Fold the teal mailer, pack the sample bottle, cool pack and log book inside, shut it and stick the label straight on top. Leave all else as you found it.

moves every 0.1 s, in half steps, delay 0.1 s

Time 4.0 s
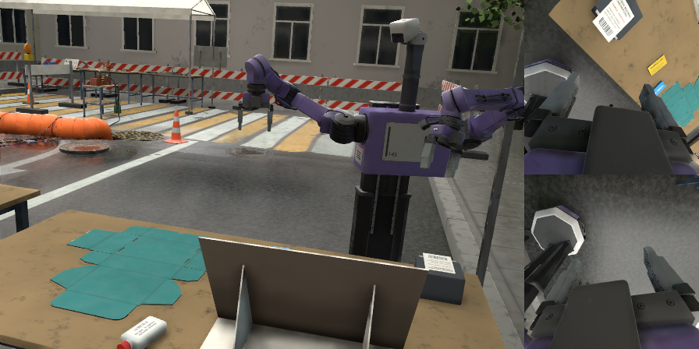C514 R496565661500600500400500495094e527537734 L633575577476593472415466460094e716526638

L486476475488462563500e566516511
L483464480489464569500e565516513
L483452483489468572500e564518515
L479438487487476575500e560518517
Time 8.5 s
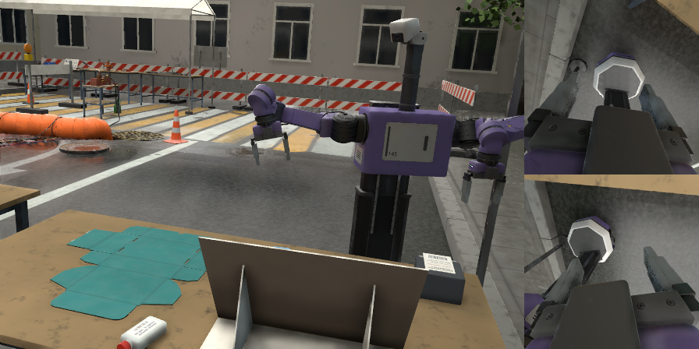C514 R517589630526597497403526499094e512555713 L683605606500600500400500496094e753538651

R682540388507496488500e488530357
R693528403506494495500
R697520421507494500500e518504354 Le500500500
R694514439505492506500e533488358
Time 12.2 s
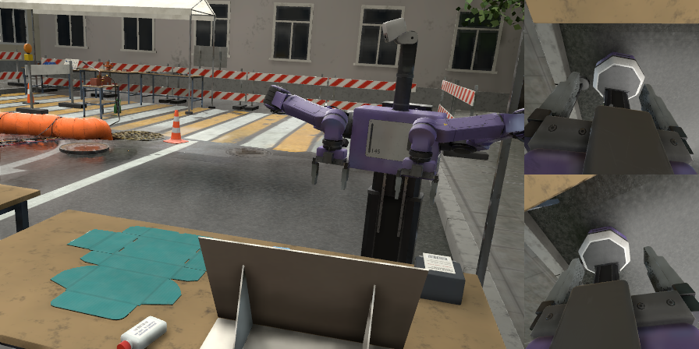C514 R563605630500600500410500543094e516539699 L627605599500600500410500543094e710538606

B500500411
B500500410
B500500409
R502500501 B500500409
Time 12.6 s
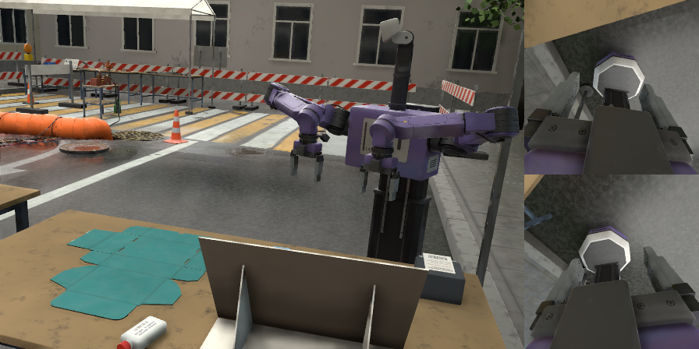C514 R542605656500600500426500567094e516539731 L595605608500600500425500566094e681538593

B500500410
B500500412
B500500414
B500500416
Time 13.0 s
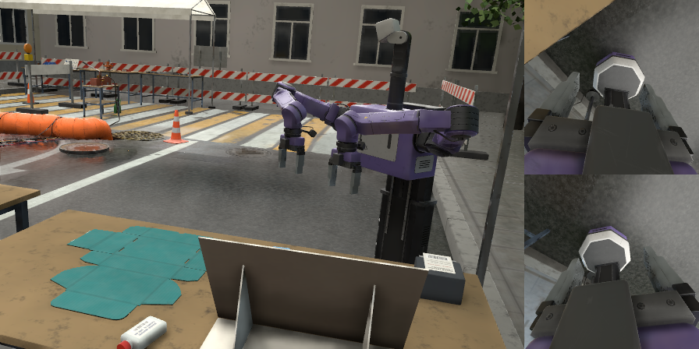C514 R532605679500600500442500582094e524539762 L573605621500600500442500581094e649538587

B500500419
B500500423
B500500427
B500500432
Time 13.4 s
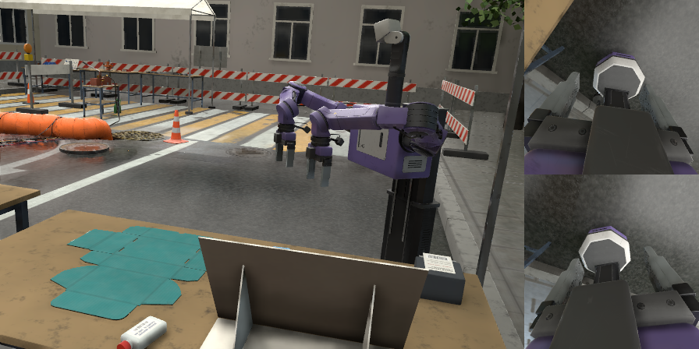C514 R527605709500600500465500594094e538539788 L552605642500600500465500593094e619538589

B500500437
L501500498 B500500443
B500500449
B500500456
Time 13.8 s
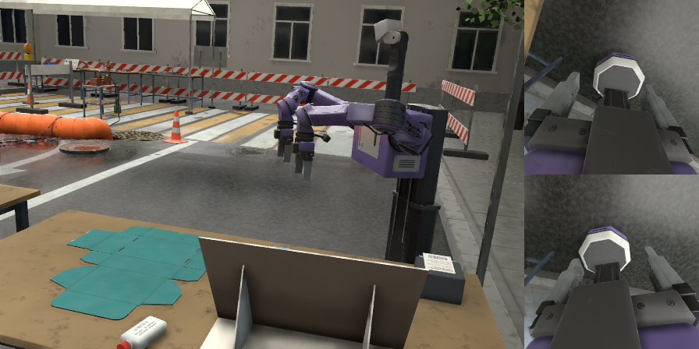C514 R528605729500600500482500598094e554539806 L541605659500600500481500598094e597538595

R500500497 B500500462
L501500498 B500500469
B500500475
B500500483
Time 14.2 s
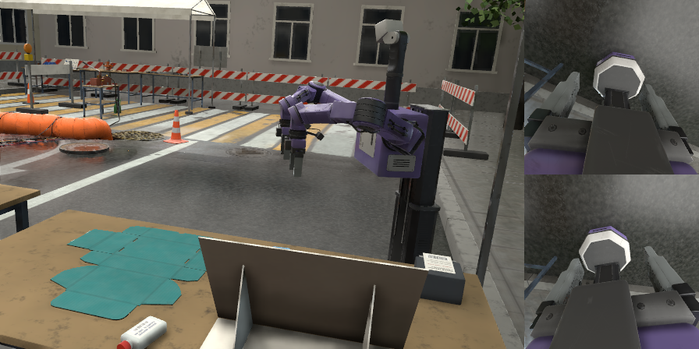C514 R530605740500600500492500600094e564539815 L535605670500600500492500600094e584538601

R500500497500498500500 L502500497 B500500490
hold
hold
hold
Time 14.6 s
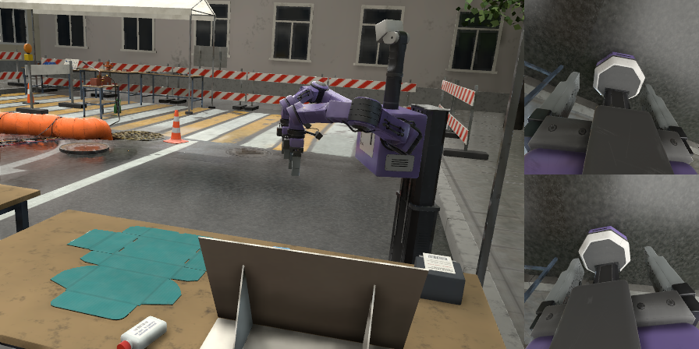C514 R530605743500600500494500600094e568539817 L535605672500600500494500600094e580538603

hold
hold
B501500500
B505500500
B512500500
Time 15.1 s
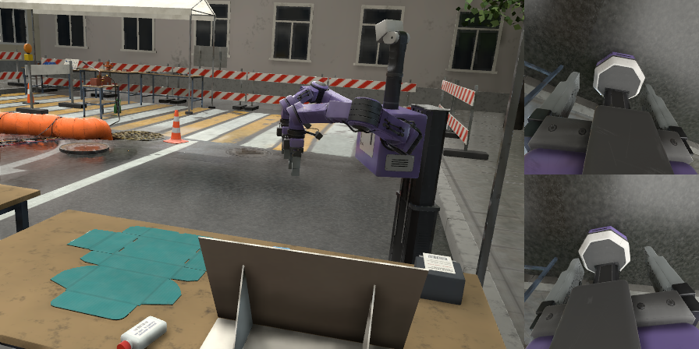C514 R530605743500600500494500600094e568539817 L535605672500600500494500600094e580538603

B519500500
B526500500
B532500500
B538500500
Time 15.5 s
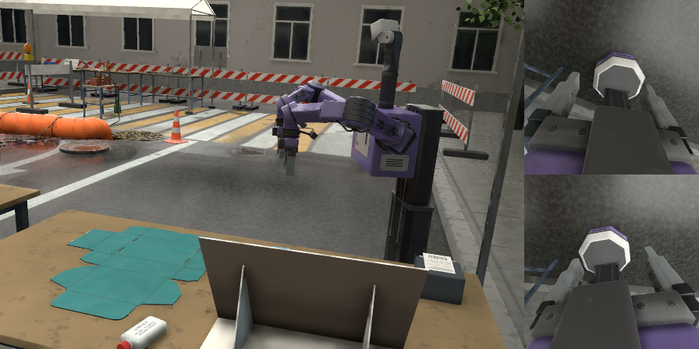C514 R525605743500600500494500600094e561539817 L530605672500600500494500600094e574538602

B544500500
B550500500
B555500500
B559500500
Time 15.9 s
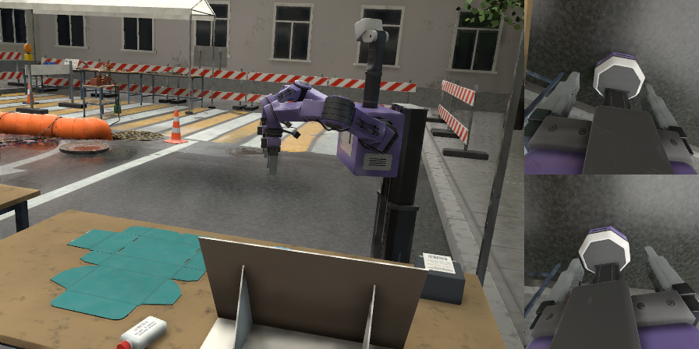C514 R506605742500600500494500600094e543539816 L511605671500600500494500600094e556538601

B563500501
B568500501
B571500501
B574500500
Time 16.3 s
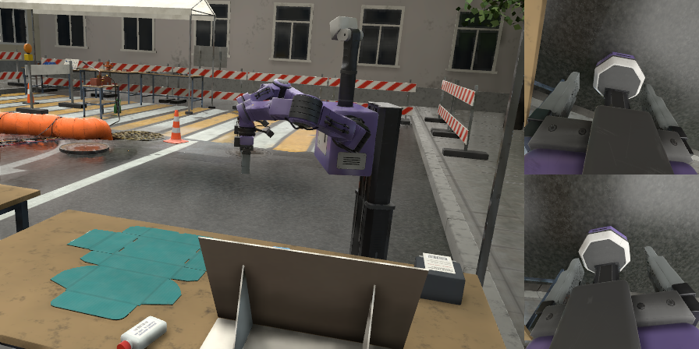C514 R481605740500600500494500600094e518539814 L485605669500600500494500600094e531538600

B575500500
B577500500
B578500500
B578500500
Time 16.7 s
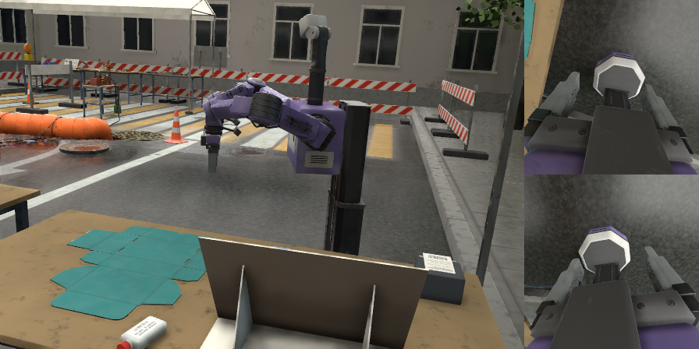C514 R450605738500600500494500600094e487539812 L455605667500600500494500600094e501538598

B578500501
B577500501
B575500501
B573500500
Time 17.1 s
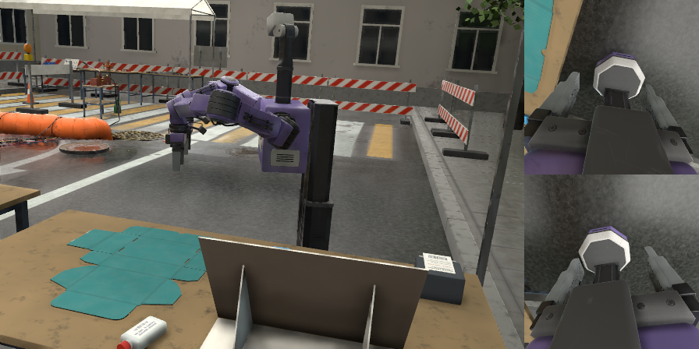C514 R422605736500600500494500600094e455539810 L427605665500600500494500600094e469538596

B570500500
B567500500
B563500500
B559500500
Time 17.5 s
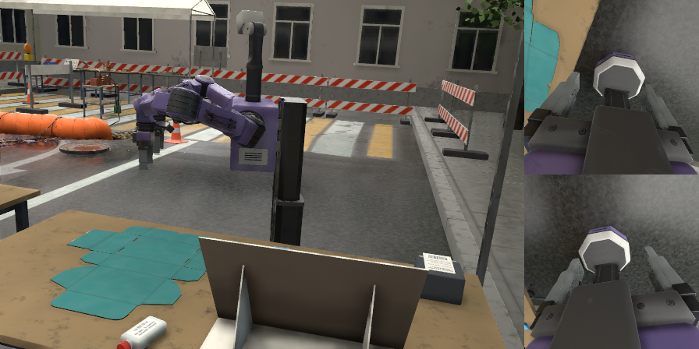C514 R389605734500600500494500600094e427539809 L394605663500600500494500600094e440538594

B554500500
B549500501
B543500501
B537500500
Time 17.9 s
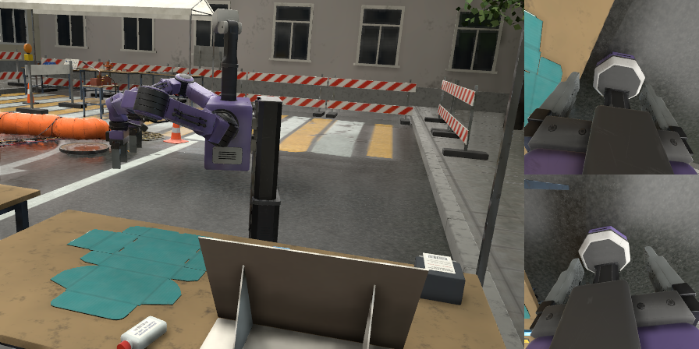C514 R366605733500600500494500600094e404539807 L371605662500600500494500600094e418538593

B531500500
B525500500
B518500500
B511500500
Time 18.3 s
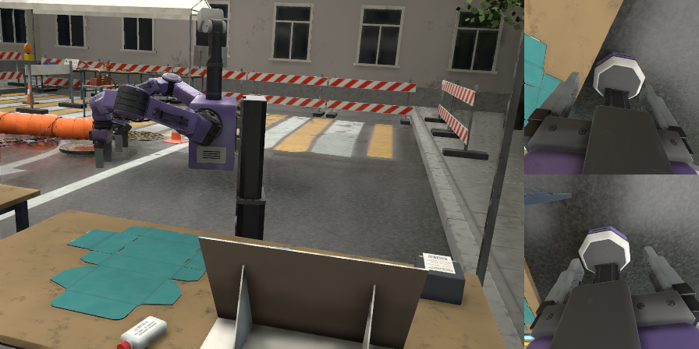C514 R353605732500600500493500600094e390539806 L358605661500600500494500600094e404538592

hold
B500500505
B499500512
B500500522
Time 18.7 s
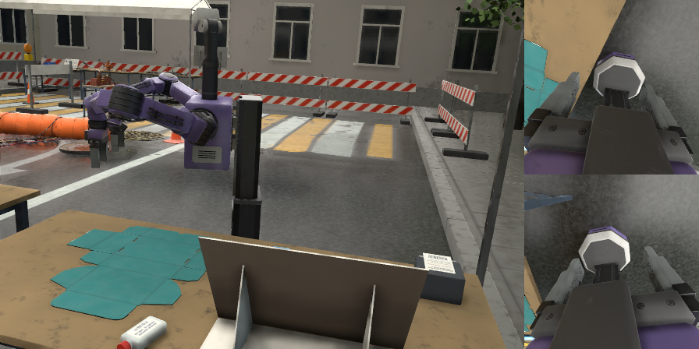C514 R350605731500600500493500600094e387539806 L355605660500600500493500600094e402538591

B500500530
R498500496 L498502496 B500500539
R500500497 B500500546
B500500554
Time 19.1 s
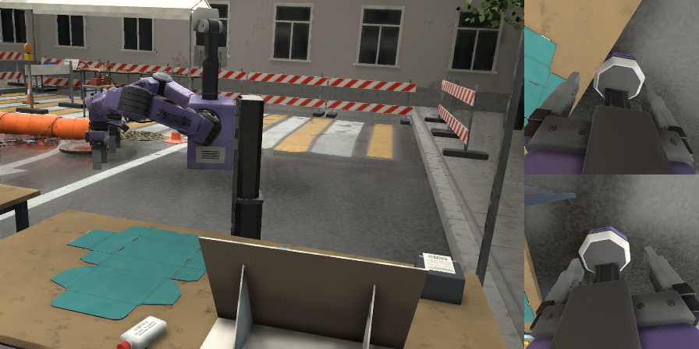C514 R348605722500600500485500599094e380539800 L359605652500600500486500599094e411538587

R501500498 B500500560
L501500498 B500500567
B500500572
B500500577
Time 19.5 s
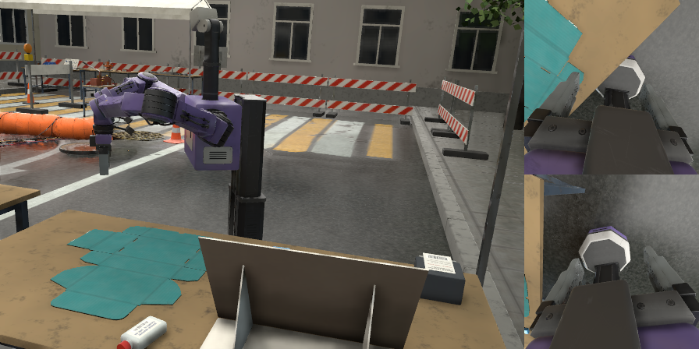C514 R347605706500600500472500596094e365539784 L368605638500600500472500596094e431538580

R501498498 B500500581
B500500584
B500500586
B500500588
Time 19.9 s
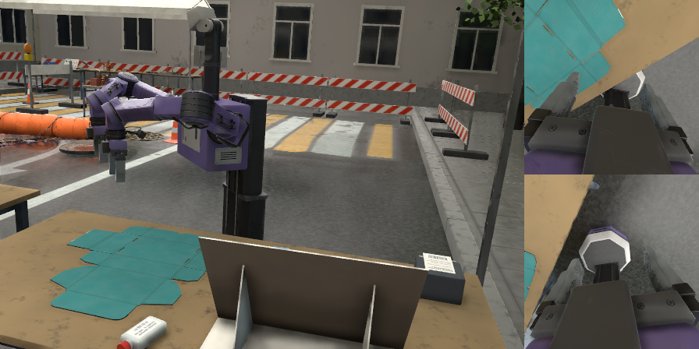C514 R350605676500600500449500586094e349539760 L387605616500600500449500586094e460538576

B500500589
B500500589
B500500588
L502498501 B500500586
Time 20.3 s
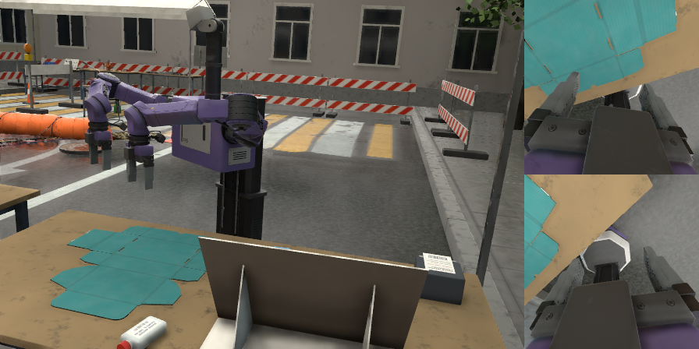C514 R359605652500600500431500572094e338539730 L408605601500600500431500573094e492538579

B500500583
B500500578
B500500574
B500500569
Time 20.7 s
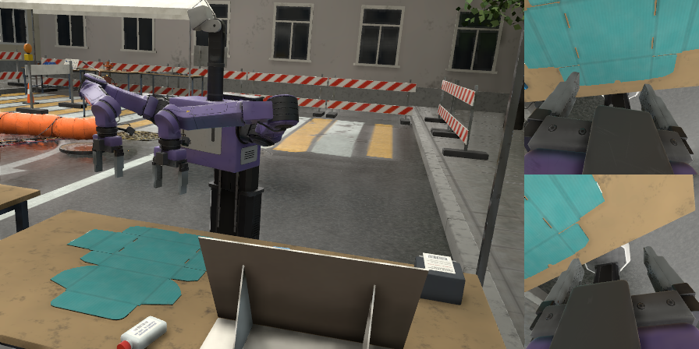C514 R376605627500600500414500552094e336539700 L437605590500600500414500552094e520538589

B500500563
B500500556
R499500502 L497500500 B500500549
B500500542
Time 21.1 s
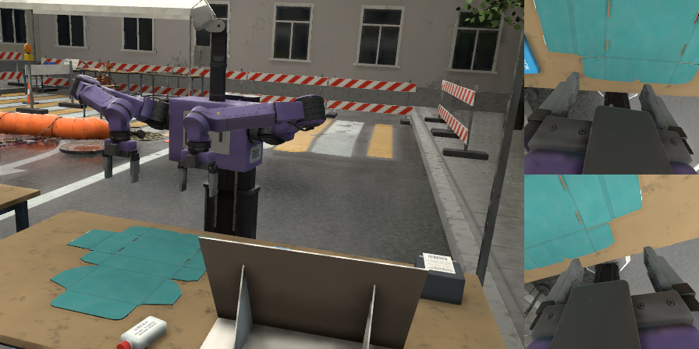C514 R391605612500600500406500535094e338539676 L458605588500600500406500535094e540538602

B500500534
B500500525
R499500502 B500500517
R496500502 L497500500
